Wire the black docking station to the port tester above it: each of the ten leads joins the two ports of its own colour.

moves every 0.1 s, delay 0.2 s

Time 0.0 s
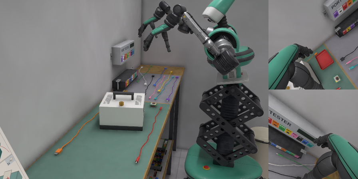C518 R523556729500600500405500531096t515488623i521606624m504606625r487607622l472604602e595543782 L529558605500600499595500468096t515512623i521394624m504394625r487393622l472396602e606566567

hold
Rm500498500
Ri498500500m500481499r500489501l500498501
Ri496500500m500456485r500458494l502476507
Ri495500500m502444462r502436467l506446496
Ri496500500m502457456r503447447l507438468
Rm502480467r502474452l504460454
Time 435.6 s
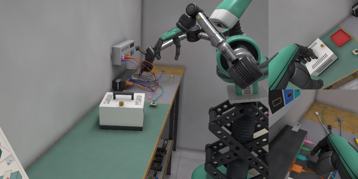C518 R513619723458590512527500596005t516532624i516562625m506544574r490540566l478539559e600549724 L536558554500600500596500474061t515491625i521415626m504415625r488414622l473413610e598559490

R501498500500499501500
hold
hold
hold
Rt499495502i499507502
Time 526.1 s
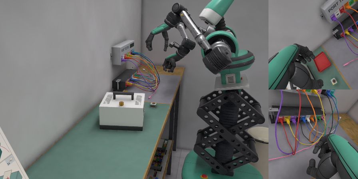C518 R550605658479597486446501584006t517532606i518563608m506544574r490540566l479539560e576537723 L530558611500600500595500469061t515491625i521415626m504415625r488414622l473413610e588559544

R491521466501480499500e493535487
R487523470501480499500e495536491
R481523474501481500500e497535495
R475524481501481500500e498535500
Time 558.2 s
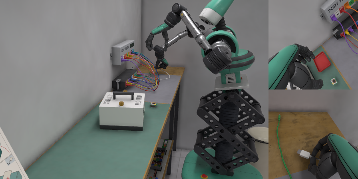C518 R551626777471592528573503568000t517538606i519553608m507544563r490543556l478542551e613549783 L530558611500600500595500469061t515491625i521415626m504415625r488414622l473413610e588559544

R519493470500494499500i499490493e498491497
R519491464500492499500e497492497
R519489459499489499500t502508496i499492495m500501499
R517487456499488500500
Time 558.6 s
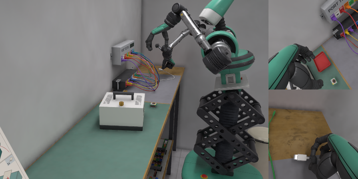C518 R560623764469592525566502575000t517541605i522550607m507544563r490543556l478542551e613545783 L530558611500600500595500469061t515491625i521415626m504415625r488414622l473413610e588559544

R511493470500491499500
R503496488
hold
hold
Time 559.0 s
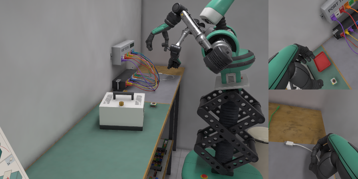C518 R565618749466592521555502583000t516541605i520550607m507545562r490543556l478542551e609543780 L530558611500600500595500469061t515491625i521415626m504415625r488414622l473413610e589559544

Rt502503499i500497498m500501498r500501498l500501498
Rt501500500i500500499m499500500r500501500l500500499
Rm500499503r500499502l501499502
Rt501500500m500498505r500498504l501498503
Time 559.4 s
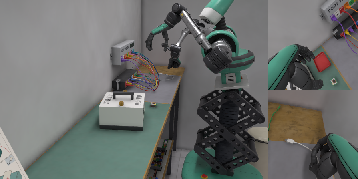C518 R565618749466592520555502583000t516541605i520550607m507546561r490543555l478543550e609543780 L530558611500600500595500469061t515491625i521415626m504415625r488414622l473413610e589559544

Ri500499499m500499505l501498503
Rr500499502l501499502
Rm500500502r500500502
Rl500500501
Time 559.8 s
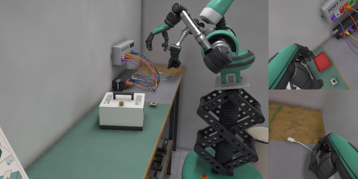C518 R565618749466592520555502583000t517540605i520552607m507544566r490542559l478540553e609543780 L530558611500600500595500469061t515491625i521415626m504415625r488414622l473413610e589559544

Rr500500501l500500501
hold
hold
hold
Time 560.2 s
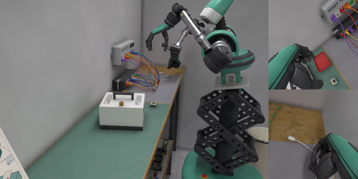C518 R565618749466592520555502583000t517540605i520552607m507544568r490542560l478540554e609543780 L530558611500600500595500469061t515491625i521415626m504415625r488414622l473413610e589559544

hold
hold
hold
hold
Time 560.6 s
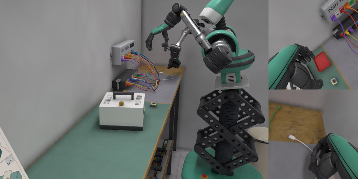C518 R565618749466592520555502583000t517540605i520552607m507544568r490541560l478540555e609543780 L530558611500600500595500469061t515491625i521415626m504415625r488414622l473413610e589559544

hold
hold
hold
hold
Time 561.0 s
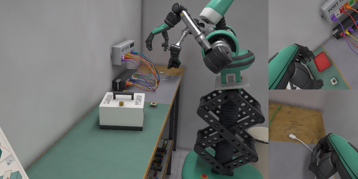C518 R565618749466592520555502583000t517540605i520552607m507544568r490541560l478540555e609543780 L530558611500600500595500469061t515491625i521415626m504415625r488414622l473413610e589559544

hold
Ri501498499
hold
Ri500498499
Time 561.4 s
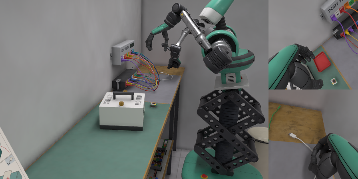C518 R565618749466592520555502583000t517540605i520552607m507544568r490541560l478540555e609543780 L530558611500600500595500469061t515491625i521415626m504415625r488414622l473413610e589559544

hold
hold
hold
hold
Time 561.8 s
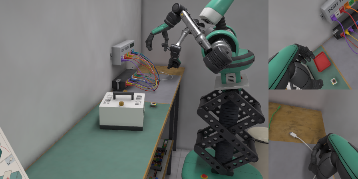C518 R565618749466592520555502583000t517540605i520551607m507544568r490541560l478540555e609543780 L530558611500600500595500469061t515491625i521415626m504415625r488414622l473413610e589559544

hold
hold
hold
hold
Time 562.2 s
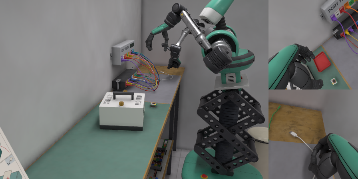C518 R565618749466592520555502583000t517540605i519551607m507544568r490541560l478540555e609543780 L530558611500600500595500469061t515491625i521415626m504415625r488414622l473413610e589559544

hold
hold
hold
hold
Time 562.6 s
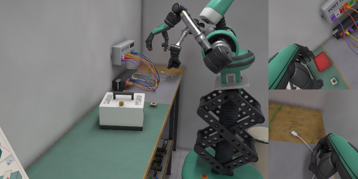C518 R565618749466592520555502583000t517540605i519551607m507544568r490541560l478540555e609543780 L530558611500600500595500469061t515491625i521415626m504415625r488414622l473413610e589559544

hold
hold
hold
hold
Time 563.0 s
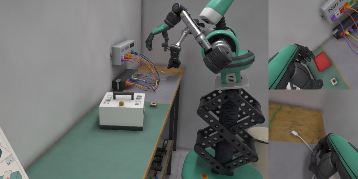C518 R565618749466592520555502583000t517540605i519551607m507544568r490541560l478540555e609543780 L530558611500600500595500469061t515491625i521415626m504415625r488414622l473413610e589559544

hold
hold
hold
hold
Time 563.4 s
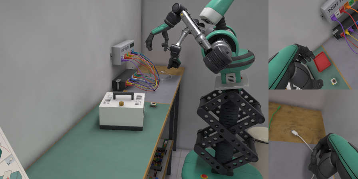C518 R565618749466592520555502583000t517540605i519551607m507544568r490541560l478540555e609543780 L530558611500600500595500469061t515491625i521415626m504415625r488414622l473413610e589559544

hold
R499501504500501499500
R497503509499503499500t501498500i500502500m500500502r500499502l501500501
R495506518498505497500t501494501i499508501m500499504r500498503l501499504
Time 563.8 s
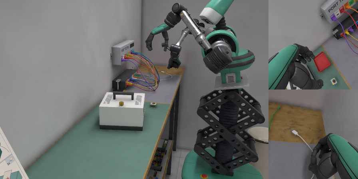C518 R565619750467592521556501583000t517540605i519551607m507544568r490541560l478540555e610543781 L530558611500600500595500469061t515491625i521415626m504415625r488414622l473413610e589559544

R493508525497507496500t501491502i499511501m500499504r500499505
R490510532497509495500t500493501m500499504r500500504l500499504
R489512535496510495500i499505500m500500503r500500502l500500502
R488512537496511495500r500500501
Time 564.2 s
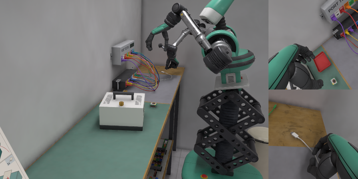C518 R562622760474595520564501577005t518532607i519561608m507543572r490540565l479539559e613545783 L530558611500600500595500469061t515491625i521415626m504415625r488414622l473413610e589559544

R489512537496511495500
R489511534496510495500
R491509529497508496500
R493506521498506498500i500499500
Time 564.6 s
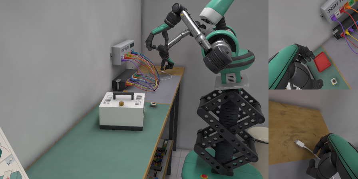C518 R557628776486598517576500565007t517531607i518563608m507543574r490540566l479539560e614548784 L530558611500600500595500469061t515491625i521415626m504415625r488414622l473413610e589559544

R496504513498504499500
R498502506
Rt500501500
hold
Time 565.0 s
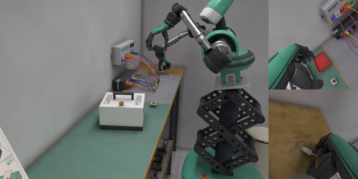C518 R556630781489598515579500561006t517531607i518562608m507543574r490540566l479539560e613550784 L530558611500600500595500469061t515491625i521415626m504415625r488414622l473413610e589559544

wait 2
R505503501500501499500
R510507503499502499500t500501500i500499500
R513511503498502499500
R511513503498502499500
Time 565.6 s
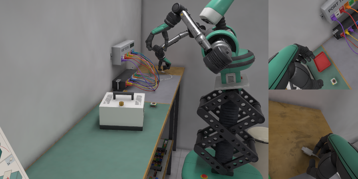C518 R557631781489598515580499560006t517532607i518562608m507543574r490540566l479539560e614551784 L530558611500600500595500469061t515491625i521415626m504415625r488414622l473413610e589559544

R507512502e500501500
R503510501
hold
hold
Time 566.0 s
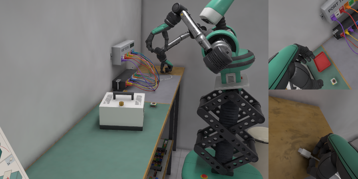C518 R561636782491599513581500559004t518533607i518561608m507543574r490540566l479539560e615551785 L530558611500600500595500469061t515491625i521415626m504415625r488414622l473413610e589558544

R500503500
hold
Rt500501500i500497500
R500502501t500503500i501495500
hold
Rt500503501i501496501
